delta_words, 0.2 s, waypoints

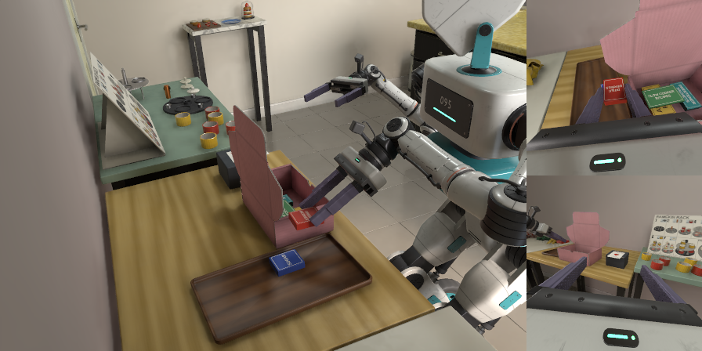R 156 521 1413, -74 7 -66, -66 9 75, 128. L 60 560 813, -79 56 -25, -31 -1 95, 50. Base. Camera 673, -4 49 87, 100 8 0

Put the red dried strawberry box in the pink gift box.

R down 1 tipaway 0 L left 5 up 6 away 48 ccw 2 close 1 B500500500
